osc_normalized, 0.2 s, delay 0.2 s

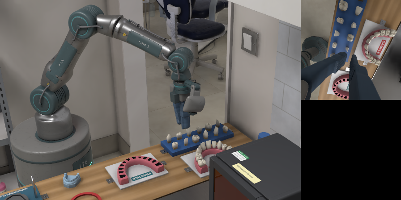R 636 0 108, 7 -6 -100, 79 -61 9, 13. Camera 1175 -1347 958, -40 80 -46, 90 43 -4

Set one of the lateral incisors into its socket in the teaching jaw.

[0.000, 0.008, -0.132, 0.012, 0.007, 0.000, 0.71]
